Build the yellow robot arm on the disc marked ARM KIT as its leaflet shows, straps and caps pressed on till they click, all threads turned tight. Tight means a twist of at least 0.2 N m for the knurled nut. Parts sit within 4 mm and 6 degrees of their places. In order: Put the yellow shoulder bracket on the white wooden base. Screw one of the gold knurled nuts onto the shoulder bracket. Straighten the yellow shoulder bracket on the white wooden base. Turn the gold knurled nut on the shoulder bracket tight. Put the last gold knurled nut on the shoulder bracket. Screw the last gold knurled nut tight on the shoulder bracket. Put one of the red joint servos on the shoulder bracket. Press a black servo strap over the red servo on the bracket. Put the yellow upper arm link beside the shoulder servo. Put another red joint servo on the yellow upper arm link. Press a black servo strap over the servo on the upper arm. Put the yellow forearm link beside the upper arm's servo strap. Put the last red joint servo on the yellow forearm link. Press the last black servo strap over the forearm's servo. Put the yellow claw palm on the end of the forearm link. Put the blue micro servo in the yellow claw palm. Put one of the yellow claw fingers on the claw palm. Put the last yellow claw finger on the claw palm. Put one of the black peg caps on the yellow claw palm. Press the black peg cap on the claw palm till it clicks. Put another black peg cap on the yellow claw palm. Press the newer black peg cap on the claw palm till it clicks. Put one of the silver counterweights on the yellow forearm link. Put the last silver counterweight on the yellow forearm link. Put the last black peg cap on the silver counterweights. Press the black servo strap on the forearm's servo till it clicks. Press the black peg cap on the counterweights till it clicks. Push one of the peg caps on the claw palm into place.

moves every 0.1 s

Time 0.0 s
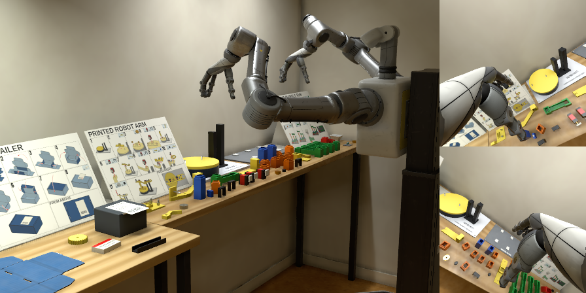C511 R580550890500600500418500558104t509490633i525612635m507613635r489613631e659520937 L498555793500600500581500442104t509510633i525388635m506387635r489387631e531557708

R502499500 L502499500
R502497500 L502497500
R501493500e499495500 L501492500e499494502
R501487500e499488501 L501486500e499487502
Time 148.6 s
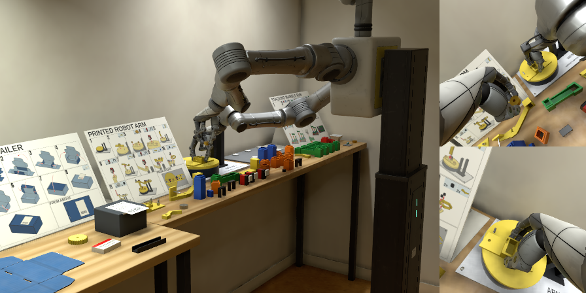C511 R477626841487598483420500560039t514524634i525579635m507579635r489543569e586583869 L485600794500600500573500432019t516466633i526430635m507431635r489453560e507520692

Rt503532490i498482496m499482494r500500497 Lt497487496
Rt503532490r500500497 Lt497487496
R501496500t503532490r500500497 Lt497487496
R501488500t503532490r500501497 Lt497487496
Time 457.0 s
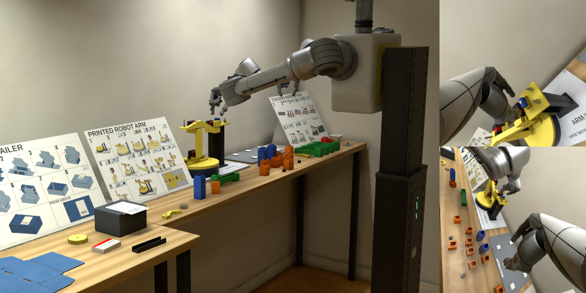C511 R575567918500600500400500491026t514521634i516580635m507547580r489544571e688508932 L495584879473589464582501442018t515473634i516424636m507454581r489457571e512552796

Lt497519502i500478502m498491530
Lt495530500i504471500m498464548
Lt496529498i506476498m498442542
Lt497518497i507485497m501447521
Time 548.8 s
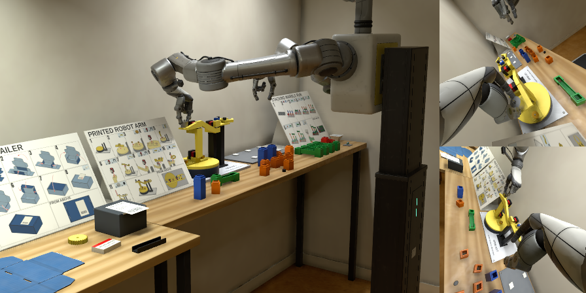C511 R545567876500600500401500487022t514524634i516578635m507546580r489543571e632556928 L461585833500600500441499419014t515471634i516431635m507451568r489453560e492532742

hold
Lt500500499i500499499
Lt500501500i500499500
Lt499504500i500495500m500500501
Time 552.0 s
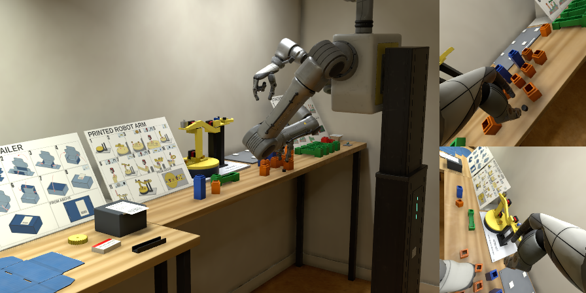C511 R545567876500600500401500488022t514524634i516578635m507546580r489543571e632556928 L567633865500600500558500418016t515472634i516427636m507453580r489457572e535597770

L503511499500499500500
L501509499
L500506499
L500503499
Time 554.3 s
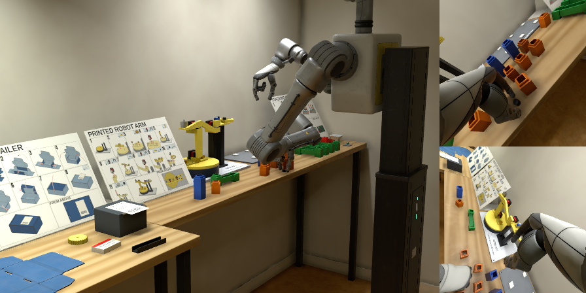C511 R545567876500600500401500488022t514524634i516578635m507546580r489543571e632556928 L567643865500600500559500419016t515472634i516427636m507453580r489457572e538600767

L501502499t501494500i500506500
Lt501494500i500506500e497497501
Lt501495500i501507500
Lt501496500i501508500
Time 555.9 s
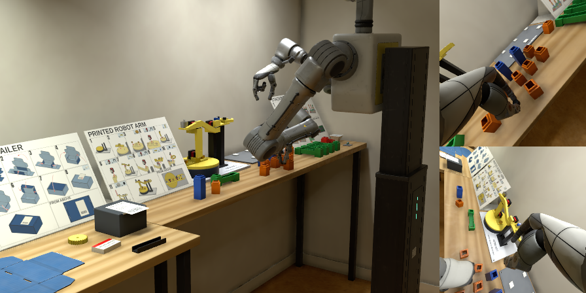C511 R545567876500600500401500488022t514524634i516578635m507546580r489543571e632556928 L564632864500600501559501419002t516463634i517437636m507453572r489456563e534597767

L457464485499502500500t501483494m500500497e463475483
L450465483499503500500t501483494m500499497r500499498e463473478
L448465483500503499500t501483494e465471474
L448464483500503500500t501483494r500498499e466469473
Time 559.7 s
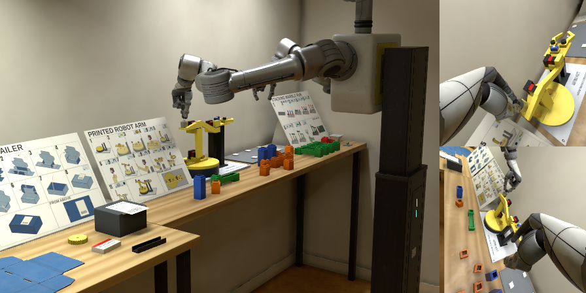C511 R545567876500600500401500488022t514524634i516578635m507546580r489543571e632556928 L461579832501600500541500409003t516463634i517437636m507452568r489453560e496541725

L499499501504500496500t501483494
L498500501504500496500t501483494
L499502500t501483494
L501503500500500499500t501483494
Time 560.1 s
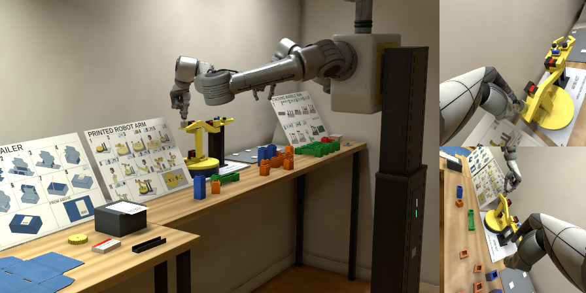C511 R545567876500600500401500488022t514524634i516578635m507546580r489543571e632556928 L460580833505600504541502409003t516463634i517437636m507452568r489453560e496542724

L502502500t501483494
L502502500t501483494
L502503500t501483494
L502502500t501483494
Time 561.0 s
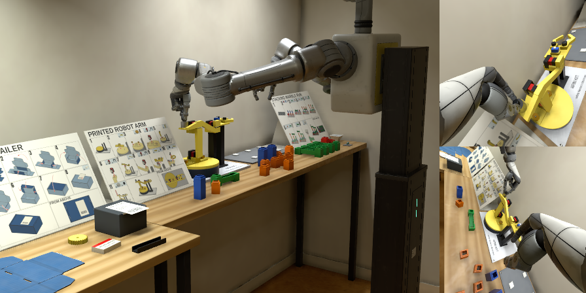C511 R544567876500600500401500488022t514524634i516578635m507546580r489543571e632556928 L461582833505600504541501409003t516463634i517437636m507452568r489453560e496543724

R488503499t501505500i500495500 Lt501483494
R477506498i500495500 Lt501483494
R465509497500501500500t501504500i500495500 Lt501483494
R454512496i500496499 Lt501483494
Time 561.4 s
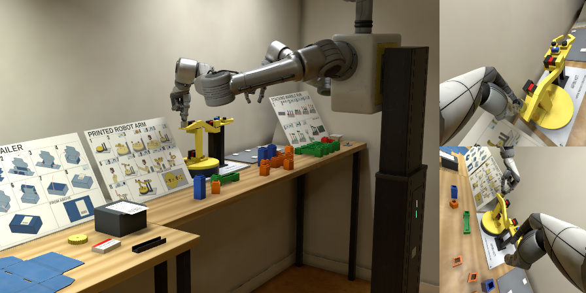C511 R532570875501600500401501488014t515530634i516572636m507546580r489543571e625557925 L461582833505600504541501409003t516463634i517437636m507452568r489453560e496543725

R445513495500502501500t501508498i501491498m500501498r500500498 Lt501483494
R441515495t500499500i499500500m500501500r500500501 Lt501483494
R441515495500502502500t500504499i500496499m500501500r499500500 Lt501483494
R447514496t499497501i499503501m500500502r500500501 Lt501483494
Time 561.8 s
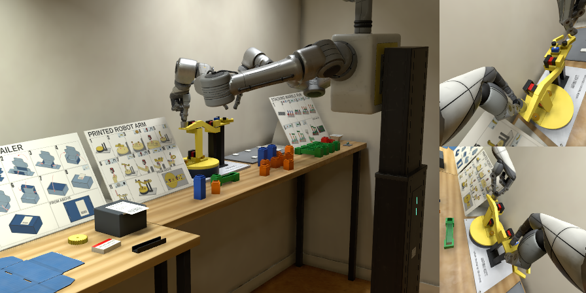C511 R506577873502600499400502491008t516533633i517568634m507547579r489543571e607557916 L460582833505600504541501409003t516463634i517437636m507452568r489453560e496543725

R455512497501501502500t500502500i501497500m500499500 Lt501483494
R465511498501501502500t500497501i500502501m500500501 Lt501483494
R475509498 Lt501483494
R486509499500501502500 Lt501483494
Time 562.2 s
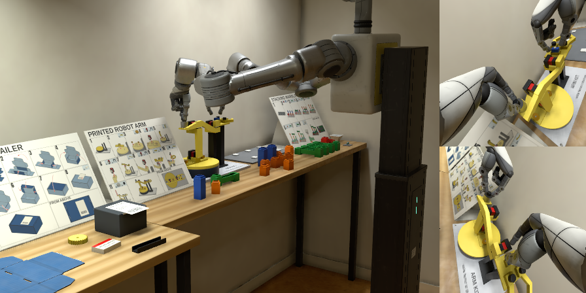C511 R492582872501600500400501491012t515531634i517570635m507547580r489543571e596556908 L460582833505600504541501409003t516463634i517437636m507452568r489453560e496543724

R494509500 Lt501483494
R499508500 Lt501483494
R502506500 L502499500t501483494
R502505500 Lt501483494
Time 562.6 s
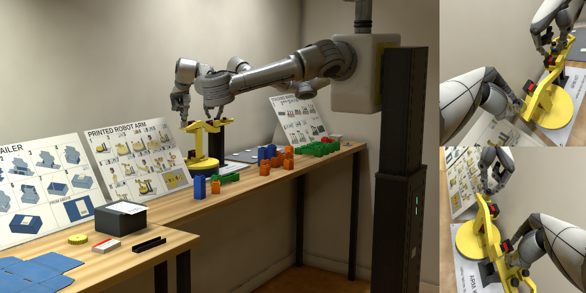C511 R491586872500600500400500492012t515531634i517570636m507547580r489543571e596558906 L461582833506600504541501409003t516463634i517437636m507452568r489453560e496543724

R502505500 Lt501483494
R501506500 Lt501483494
R501506500 Lt501483494
R502505500 Lt501483494
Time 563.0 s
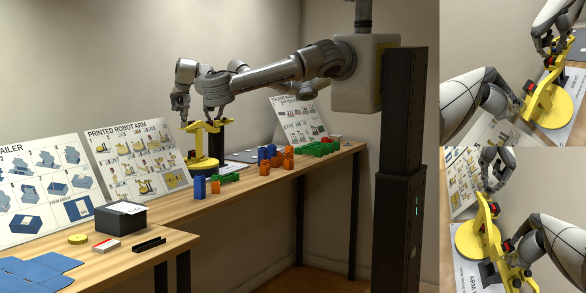C511 R490588872499600500400499492011t515530634i517569635m507547580r489543571e596560906 L461582833505600504541501409003t516463634i517437636m507452568r489453560e496543724

R503506501 Lt501483494
R502508501i499502500 Lt501483494
R502509501 Lt501483494
R502510501i499503501 Lt501483494
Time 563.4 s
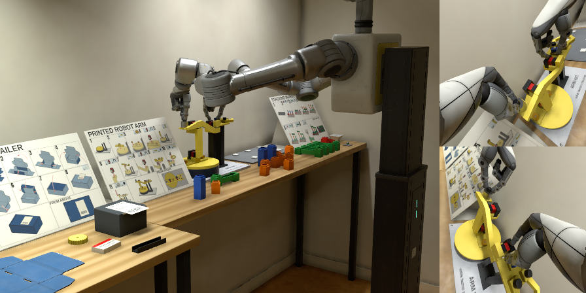C511 R490588872498600499400498492011t515530634i517569634m507547580r489543571e596560906 L461582833505600504541501409003t516463634i517437636m507452568r489453560e496543724

Lt501483494
Ri499504502 Lt501483494
Ri499505502 Lt501483494
Ri499506502 Lt501483494
Lt500491498i501510497
Ri499507502 Lt500499500i500501500
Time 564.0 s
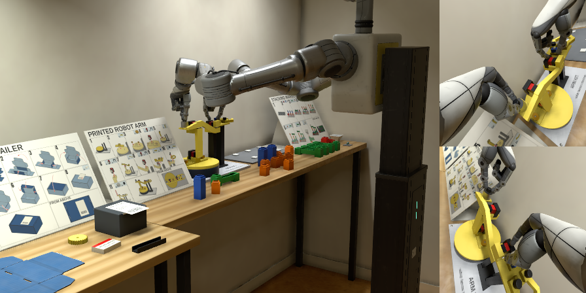C511 R490588872498600499400498492011t515530634i517568635m507547580r489543571e596560906 L461582833505600504541501409004t516464634i517437636m507452568r489453560e496543725

Lt500501500i500499500
Ri498508502
Lt500500499i500499499
Ri498508502 Lt500501500
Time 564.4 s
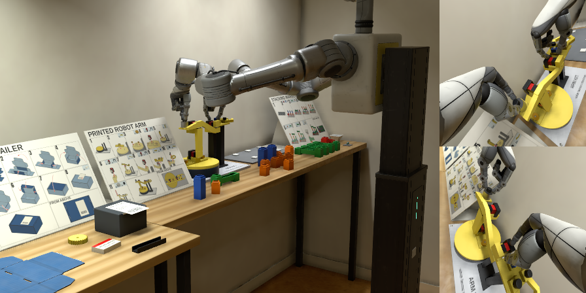C511 R490588872498600499400498492011t515530634i516568635m507547580r489543571e596560906 L461582833505600504541501409006t516465634i517435636m507452568r489453560e496543725

Ri498509502 Lt499505500i499495500m500500501
Lt499506500i499492500m500500502r500502505
Ri498509502 Lt499504500i499495500m500501507
Lt500501500i500499500m500501505r500501506
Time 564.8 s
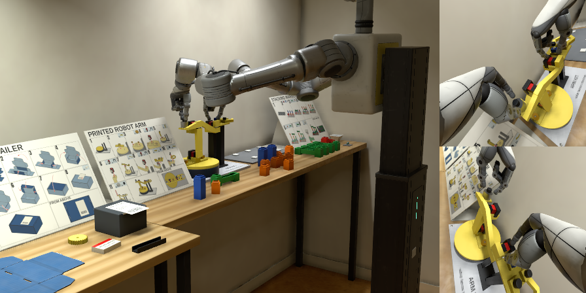C511 R490588872498600499400498492012t515530634i516569636m507547580r489543571e596560906 L461582833505600504541501409014t515471634i516428636m507453573r489455565e496543725

Ri499510501 L501498501t500498500m500503505r500501506
L500497501m500502504r500501505
L500495501t500499500r500501504
L501492501m500500502
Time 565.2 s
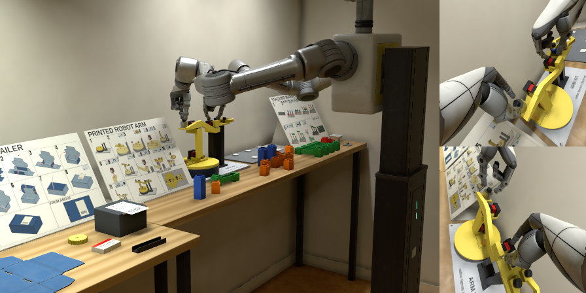C511 R490588872498600499400498492012t515530634i516570635m507547581r489543571e596560906 L461581833505600504541501409011t515469634i516429636m507455577r489456571e496542725

L502490498m500499502
Ri498509502 L504491494
L506494491
L507497489500500501500m499499501
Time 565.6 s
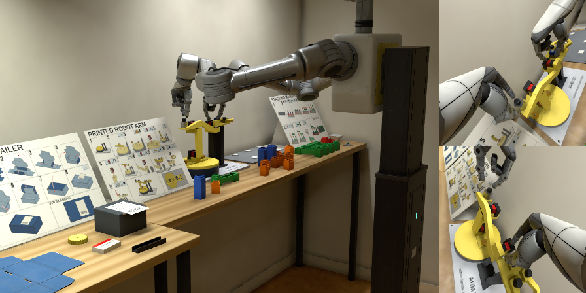C511 R490588872498600499400498492012t515530634i516571635m507547581r489543571e596560906 L463577830505600504541502409011t515469634i516429636m507454579r489456571e496540722

L506501492m499499501
L503505497
L501507500m500499501
R502510501 L500508501
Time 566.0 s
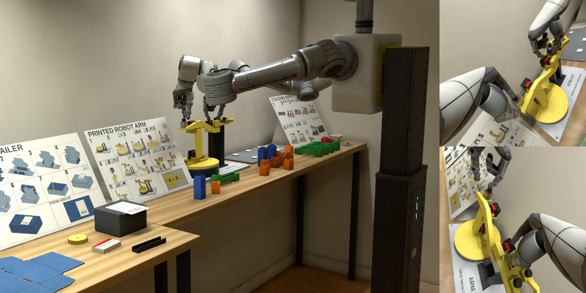C511 R490588872498600499400498492013t515530634i516571635m507547581r489543571e596560906 L464579828504600504541502409012t515469634i516429636m507453580r489456571e497541719

Ri499509502 L500508501
L501508500
L501510500
L501511500
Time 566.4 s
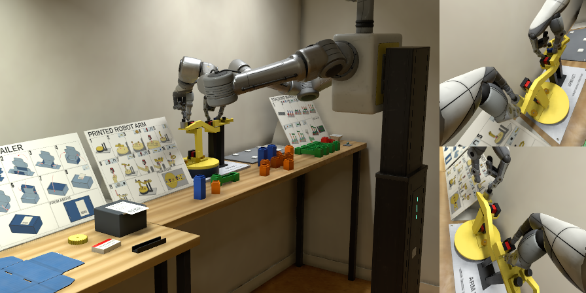C511 R491588872498600499400498492013t515530634i516572636m507547581r489543571e596560906 L463580828504600505541503409011t515469634i516430635m507453580r489456571e498542719

Ri499507502 L501511500
Ri499506502 L501511500i500499500
Ri499506501
Ri499506501
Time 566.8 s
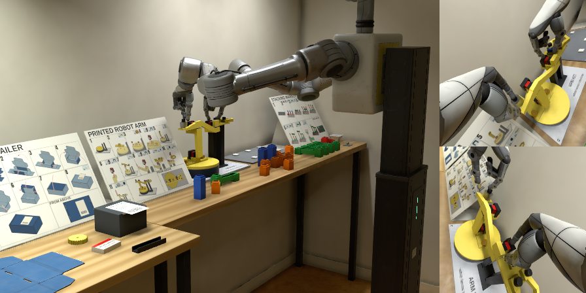C511 R491587872497600499400497492013t515530634i516572636m507547580r489543571e596560906 L463581828503600506541504409011t515469634i516430635m507453580r489456571e498543719

hold
Ri499505501 L502511499
L502512499
Ri500505500 L502513499i500498501
L502514499
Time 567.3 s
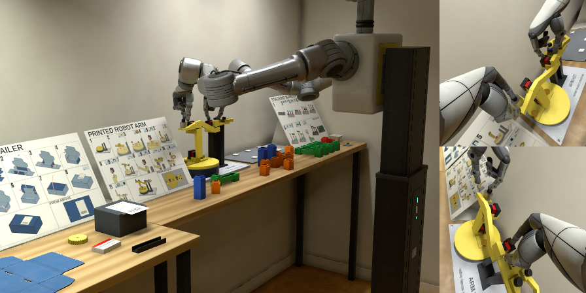C511 R491587872497600499400497492013t515530634i516572636m507547581r489543571e596560906 L463581828503600506541504409011t515469634i516430635m507453580r489456571e498543719

Ri500504500 L502515499i500498502
hold
Ri499503501 Li500497502
Ri500502501 L502515499
hold
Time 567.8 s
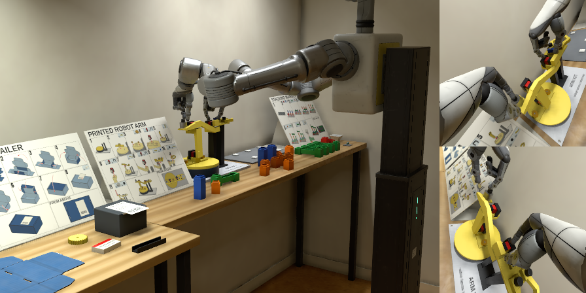C511 R491588872497600499400497492014t515530634i516573635m507547581r489543571e596561906 L463581828503600507541505409012t515469634i516430636m507453580r489456571e498543719

Ri500501501 L502512500i500497501
L503505500
Ri500501501 L502500501i500496501
Ri500501501 L500495504497500500500
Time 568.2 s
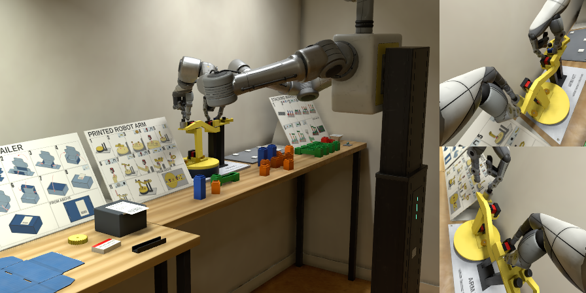C511 R490588872497600499400497492012t515530634i516570635m507547580r489543571e596561906 L463580828504600505541503409012t515469634i517429636m507453580r489456571e498542719

L499493507497500501500
L499495509497500502500
Ri499505502 L499497508497500502500i500501499
L499499506498500502500i500502499
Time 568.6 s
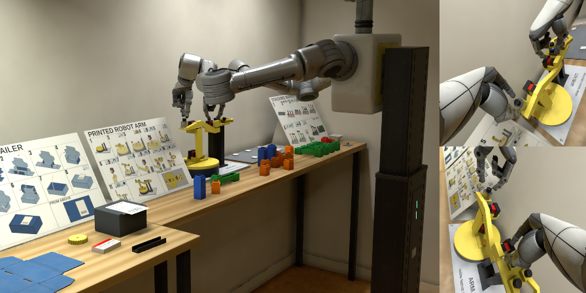C511 R490588872498600499400498492012t515530634i517569635m507547580r489543571e596560906 L462578832501600501541500409013t515469634i517428636m507453580r489456571e496541723

Li500502499
Ri499505501 L500500502499500501500
Ri499506501
hold
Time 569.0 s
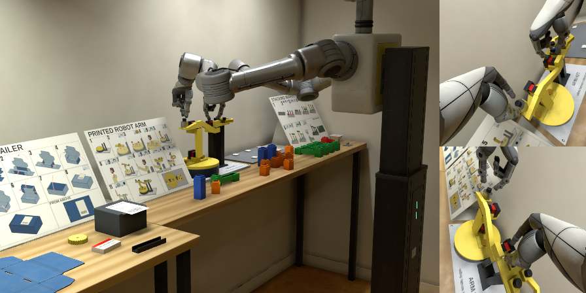C511 R490588872498600499400498492012t515530634i516569635m507547581r489543571e596560906 L462578832500600500541500409012t515469634i517429635m507453580r489456571e496541725

hold
Ri499507501
hold
L500501501
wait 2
Ri499507502 L501500501
hold
Ri499508502
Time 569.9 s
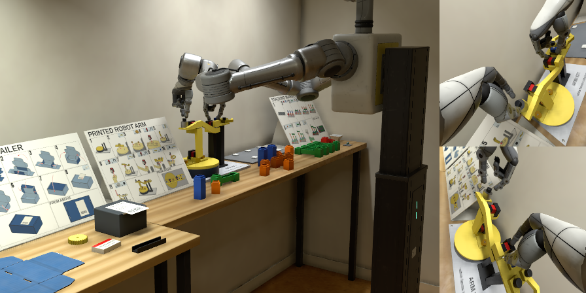C511 R490588872498600499400498492012t515530634i516570635m507547581r489543571e596560906 L462578832500600500541500409012t515469634i517429635m507453580r489456571e496541725

L501503502
L500507502500500502500
L500509502
L501508502
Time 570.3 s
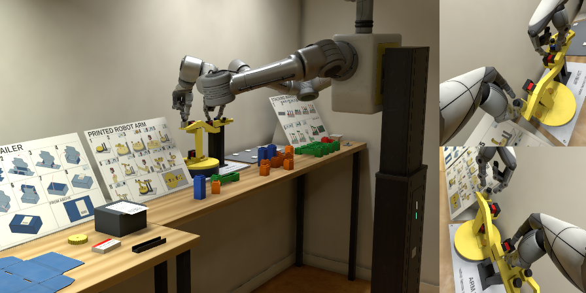C511 R490588872498600499400498492012t515530634i516570636m507547581r489543571e596560906 L462581833498600500541501409012t515469634i517429635m507453580r489456571e496543725

Ri498508501 L501505501t501497500i500503500
L500502501t501496500i500504500
Li500504500
Ri499508501 Lt500497500i500504500
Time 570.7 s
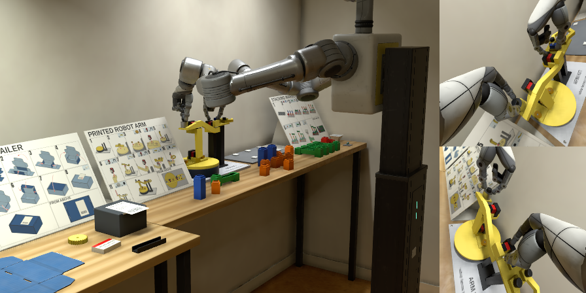C511 R490588872498600499400498492012t515530634i516570635m507547581r489543571e596560906 L462582833498600500541501409006t516465634i517433635m507453580r489456571e496543725

L501500500t500497500i500504500
Lt500497500i500505500
Lt500501500i500501500
Lt500494498i501507497m500500499r500500499
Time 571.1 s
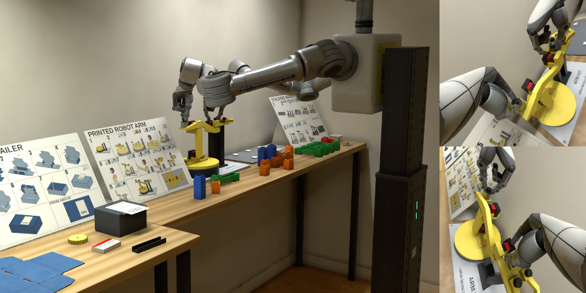C511 R490588872498600499400498492013t515530634i516571635m507547581r489543571e596560906 L462582833498600500541501409005t516465634i517435636m507453580r489456571e496543725

Lt501487496i502513495m500500496r500500497
Ri498508502 Lt502483494i503516494
Lt501484495m500500497r500500497
L500497501t501485495m500500497r500500497
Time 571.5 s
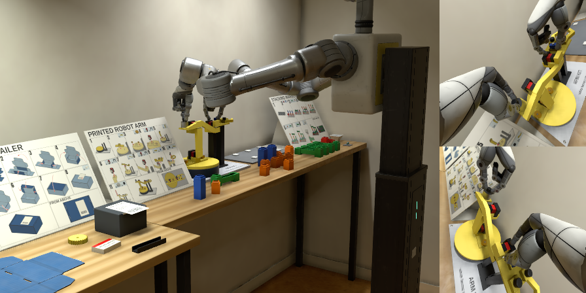C511 R490588872498600499400498492012t515530634i516570635m507547581r489543571e596560906 L462582833498600500541501409002t516463634i518437635m507452576r489456568e496544725

L500493501t501485495m500500497r500500497
Ri499508502 L501491501t501485495m500500497r500500497
L501491501t501485495m500500497r500499497
L501493501t501485495m500500497r500499497
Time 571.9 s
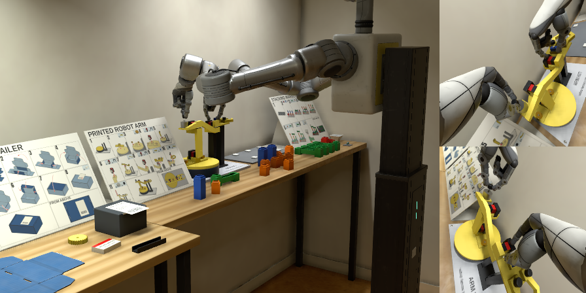C511 R490588872498600499400498492013t515530634i516571635m507547581r489543571e596560906 L462579833498600500541501409002t516463634i518437635m507452572r489455564e496542725

L500496501t501485495m500500497r500499497
L500498501t501485495m500500497
Lt501485495m500499497r500499498
L501499500t501485495
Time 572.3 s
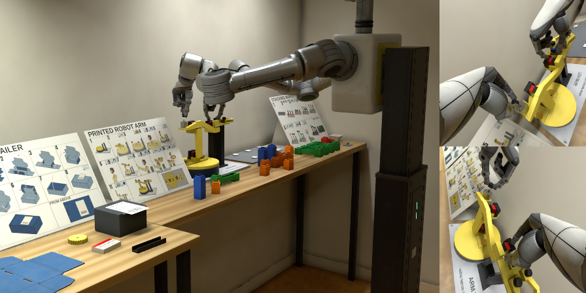C511 R490588872498600499400498492013t515530634i516571636m507547581r489543571e596560906 L462578833498600500541501409002t516463634i518437635m507451568r489454561e496541725

Ri499507502 Lt501485495r500499499
Lt501485495
Lt501485495
Lt502485495
L500501501499500500500t502485495
Ri499507501 L500503501498500499500t502485495
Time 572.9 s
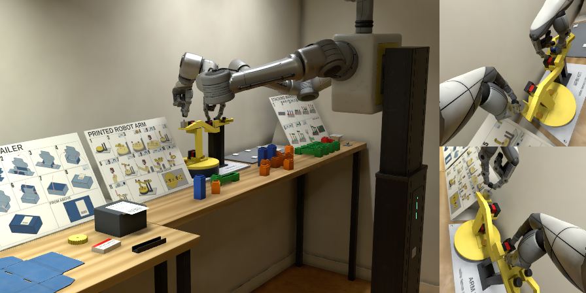C511 R490588872498600499400498492013t515530634i516571636m507547580r489543571e596560906 L462578833498600500541500409003t516463634i518437635m507451568r489454560e496541726

L500505501497500499500t502485495
Ri499506501 L500505502t502485495
L500504501t502485495
Ri499506501 L500503500
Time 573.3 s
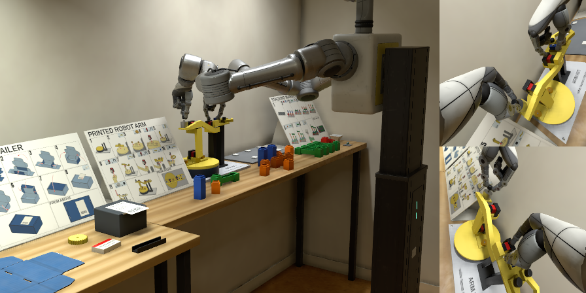C511 R490588872498600499400497492013t515530634i516571636m507547580r489543571e596560906 L461580833499600497541498409003t516463634i518437635m507451568r489454560e496542727

L500503500
L501504501
L501504501
hold
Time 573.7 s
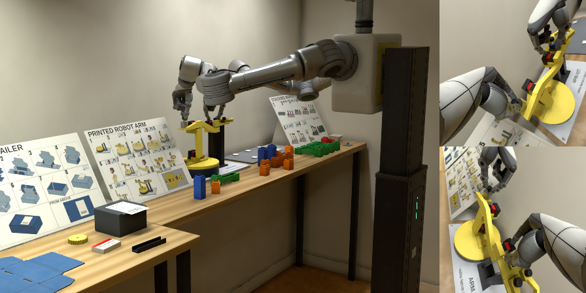C511 R490588872498600499400497492013t515530634i516571636m507547581r489543571e596560906 L461582833499600497541498409002t516462634i518437635m507451568r489454560e496542727

Ri499506501 L500502501
hold
hold
Ri499506501 Lt502486495i502513495
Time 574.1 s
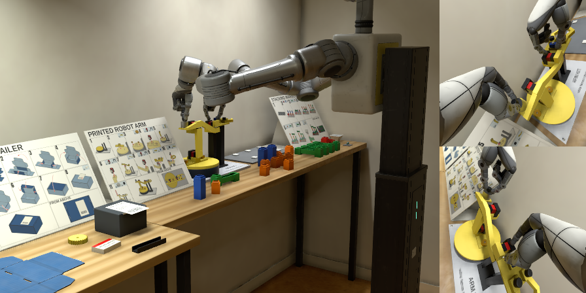C511 R490588872498600499400498492012t515530634i516570635m507547581r489543571e596560906 L461582833499600497541498409002t516462634i518437635m507451568r489454560e496543727

Lt501494498i501506498
Lt500501500i499500500
Li500499500
hold
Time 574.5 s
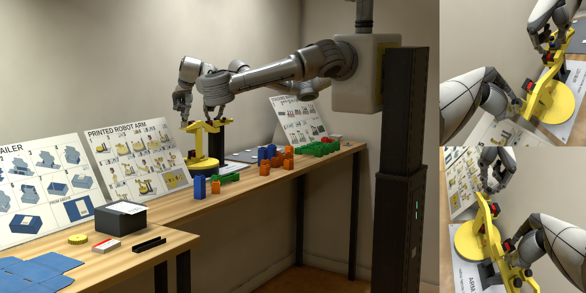C511 R490588872498600499400498492012t515530634i516570635m507547581r489543571e596560906 L461582833499600497541498409005t516464634i517435635m507451568r489454560e496543727

Lt500501500i500499500
Ri499507501 Lt500502500i500499500
Lt500503500i500497500
hold
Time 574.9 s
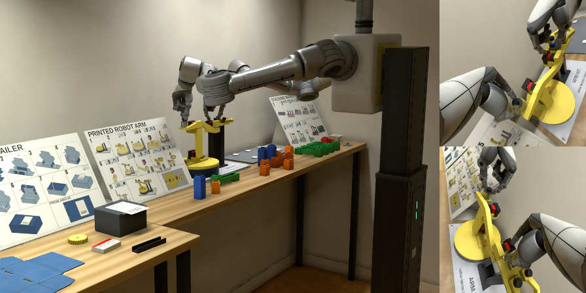C511 R490588872498600499400498492013t515530634i516571635m507547581r489543571e596561906 L461582833499600497541498409008t516466634i518433635m507451568r489454560e496543727

Lt500502500i499497500m500502504r500502505
Lt500502500m500501504
Ri500506502 L501498500m500501508r500501506
L501497500m500500505r500501506
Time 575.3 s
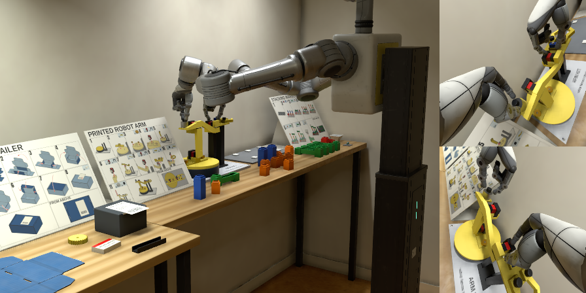C511 R490588872498600499400498492013t515530634i516571635m507547581r489543571e596560906 L461582833499600497541498409011t515468634i517430635m507453573r489456565e496542727

L500495501t500501501r500501505
L500492501m500500502r500501503
Ri499506501 L502491498m500500502r500500502
L504491494i499500500m500500502
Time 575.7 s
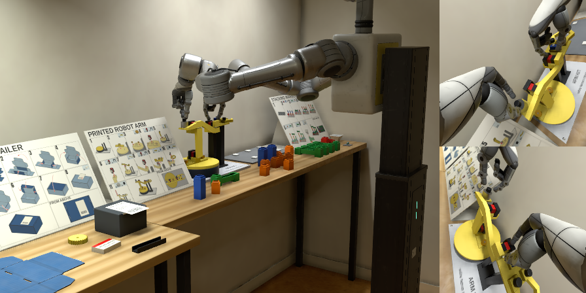C511 R490588872498600499400498492013t515530634i517571635m507547581r489543571e596560906 L462579832499600497541498409012t515469635i517430635m507453577r489457571e496541726

L505494491m500500502
L506498490m500500502
Ri499506502 L504503492m499500502
L502506497
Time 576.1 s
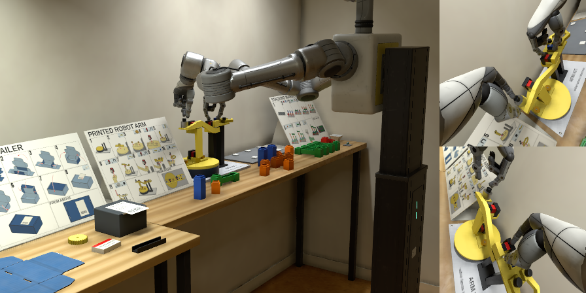C511 R490588872498600499400498492013t515530634i516571635m507547581r489543571e597561906 L463578828499600497541498409012t515469635i516430635m507453579r489456571e496540722

L501507501e500501501
L501508502
L501509501i500499500
Ri499505501 L501511500
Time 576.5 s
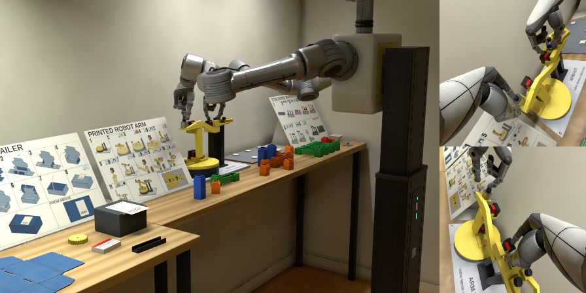C511 R491588872498600499400498492013t515530634i516572636m507547580r489543571e596560906 L463580828499600498541499409011t515469635i516431635m506453580r489456571e497540722

L501512500
L501513500
Ri499504501 L501513500i500497502
Ri499503501 L502513500i499496502
